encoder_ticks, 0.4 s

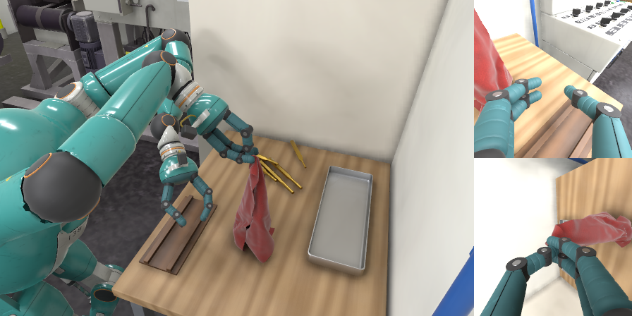R joints 145 48 -79 97 -110 102 91, 589 -59 1168, 75 -24 -61, -59 17 -79, 0, tips 0 2 142, 12 -1 146, -12 -4 143. L joints 137 63 -102 130 -140 27 -13, 466 -74 994, 40 -75 -52, -88 -47 0, 34, tips 0 26 146, 12 -25 147, -12 -25 147. Torso joints 384. Base. Camera 606 -624 1583, -6 80 -60, 100 8 1
3698,2591,1148,3155,796,3204,3089,0,0,2,142,12,-1,146,-12,-4,143,3601,2761,892,3530,453,2351,1900,34,0,26,146,12,-25,147,-12,-25,147,384,0,0,2048

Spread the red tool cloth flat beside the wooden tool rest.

3645,2674,1154,3248,808,3190,3110,0,0,18,131,12,-18,136,-12,-16,136,3601,2761,892,3530,453,2351,1900,34,0,27,145,12,-25,147,-12,-25,147,384,0,0,2048
